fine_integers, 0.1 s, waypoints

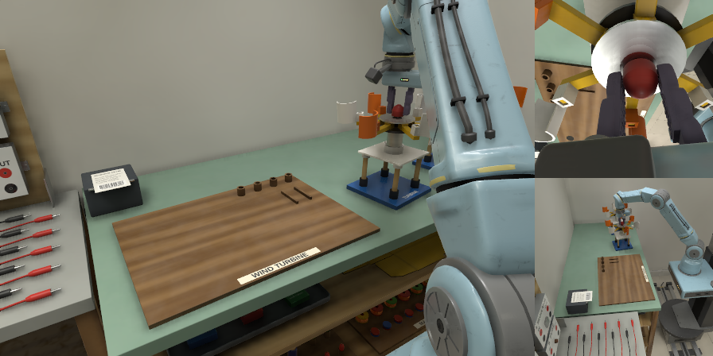R 534 -356 215, 0 0 -100, -92 -40 0, 26. Base. Camera -38 291 417, 80 -43 -42, -48 -87 -3
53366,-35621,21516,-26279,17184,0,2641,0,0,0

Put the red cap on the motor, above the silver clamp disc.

53368,-35624,20587,-26287,17184,-10,1837,0,-60,0
